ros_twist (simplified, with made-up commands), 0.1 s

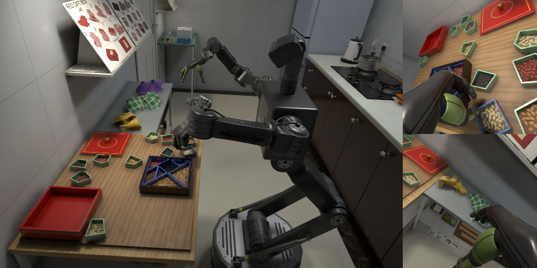R 422 -414 240, 0 0 -100, 100 0 0, 96, tips 15 -12 123, 21 106 124, 4 106 125, -13 107 122, -28 104 102. L 441 -4 84, -7 -3 -100, -86 -51 8, 14, tips 15 -32 124, 24 -61 125, 6 -61 125, -10 -40 66, -22 -39 59. Base. Camera 344 1011 798, 1 -84 -54, -100 -4 4

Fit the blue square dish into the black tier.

right_twist: {linear: {x: 0.000, y: 0.004, z: 0.001}, angular: {x: 0.00, y: 0.00, z: 0.00}}
right_gripper: {position: 0.096}
right_thumb: {thumb_x: 0.000, thumb_y: 0.000, thumb_z: 0.000}
right_index: {index_x: 0.000, index_y: 0.000, index_z: 0.000}
right_middle: {middle_x: 0.000, middle_y: 0.000, middle_z: 0.000}
right_ring: {ring_x: 0.000, ring_y: 0.000, ring_z: 0.000}
right_little: {little_x: 0.000, little_y: 0.000, little_z: 0.000}
left_twist: {linear: {x: -0.006, y: 0.002, z: -0.004}, angular: {x: 0.04, y: 0.03, z: -0.08}}
left_gripper: {position: 0.014}
left_thumb: {thumb_x: 0.000, thumb_y: 0.000, thumb_z: 0.000}
left_index: {index_x: 0.000, index_y: 0.000, index_z: 0.000}
left_middle: {middle_x: 0.000, middle_y: 0.000, middle_z: 0.000}
left_ring: {ring_x: 0.000, ring_y: 0.000, ring_z: 0.000}
left_little: {little_x: 0.000, little_y: 0.000, little_z: 0.000}
cmd_vel: {linear: {x: 0.000, y: 0.000}, angular: {z: 0.00}}
